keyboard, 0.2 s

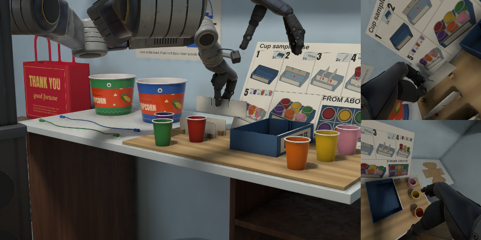R 203 49 1132, -8 99 8, 100 8 1, 96, tips 15 -12 123, 21 106 124, 4 106 125, -13 107 122, -28 104 102. L 117 222 1439, -18 97 19, -72 1 -70, 0, tips 15 -39 124, 24 -53 125, 6 -53 125, -10 -41 56, -22 -42 51. Base. Camera 319, 0 19 98, 100 1 0

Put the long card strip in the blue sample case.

L> d10 r13 s16 e8 l1
